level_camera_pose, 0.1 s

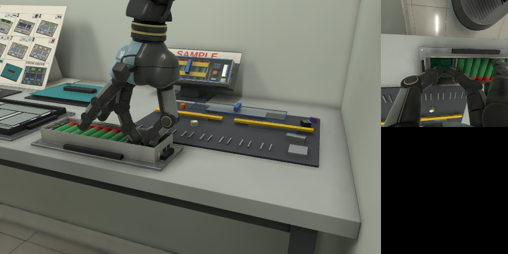R -86 228 579, -9 100 4, -93 -10 36, 5, tips 0 -15 176, 30 113 166, 0 13 179, -30 113 166. Base. Camera 269, 1 34 94, 100 -2 0
R479557395491600504407490536005t500500500i500500500m500500500r500500500 B500500500

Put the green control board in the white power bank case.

R479557395491600504407490536000t500503499i500501499m500495499r500501499
